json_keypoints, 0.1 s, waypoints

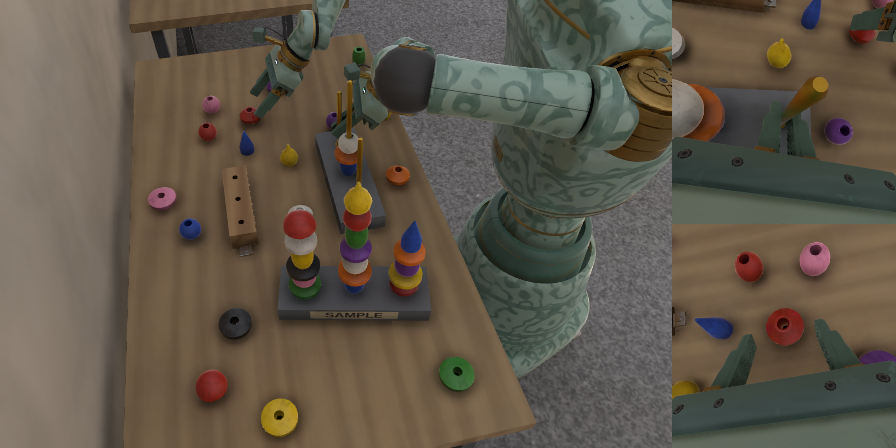R 654 -208 55, 63 10 -77, 16 -99 0, 68. L 479 -76 79, 65 -1 -76, -2 -100 0, 9. Base. Camera 529 777 826, -3 -62 -78, -100 6 0
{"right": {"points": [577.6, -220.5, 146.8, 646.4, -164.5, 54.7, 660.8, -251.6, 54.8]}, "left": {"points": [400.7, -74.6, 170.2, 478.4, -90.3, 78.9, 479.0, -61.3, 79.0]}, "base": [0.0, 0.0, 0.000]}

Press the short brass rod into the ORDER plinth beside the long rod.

{"right": {"points": [578.5, -220.9, 146.6, 647.3, -164.9, 54.5, 661.7, -252.0, 54.6]}, "left": {"points": [400.9, -75.3, 172.2, 478.2, -86.0, 80.5, 478.5, -66.0, 80.5]}, "base": [0.3, 0.3, 0.000]}
